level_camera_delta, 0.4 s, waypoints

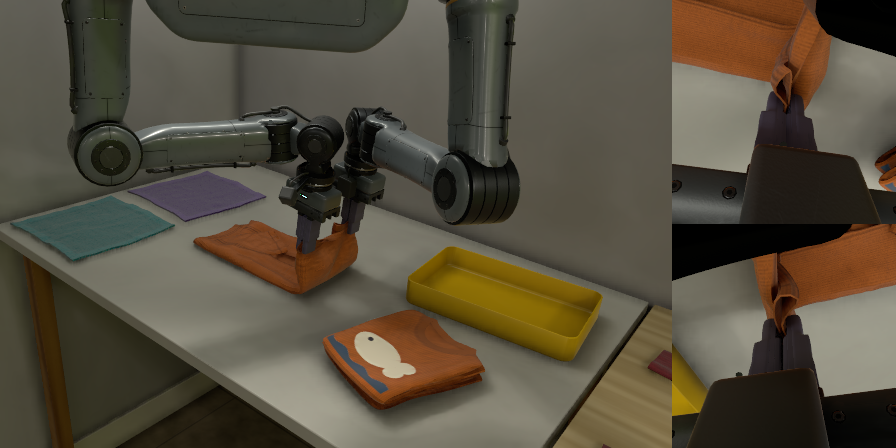R 60 506 1148, -8 99 8, -77 -11 63, 6. L -25 508 1052, -8 99 7, 77 11 -63, 4. Base. Camera 612, 2 40 92, 100 -6 0

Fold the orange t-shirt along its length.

R474474522497500496501 L474474524497500496496 B500500500
